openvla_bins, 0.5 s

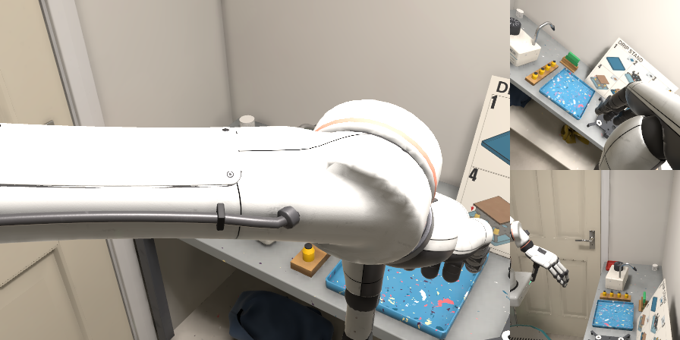R 140 144 616, 6 82 57, 55 -51 66, 136, tips 21 -15 175, 30 148 177, 6 149 178, -18 150 173, -40 147 146. Base. Camera 1603, -6 -82 -57

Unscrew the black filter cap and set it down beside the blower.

127 129 127 128 128 128 255 128 128 128 128 128 128 128 128 128 128 128 128 128 128 128 146 131 128
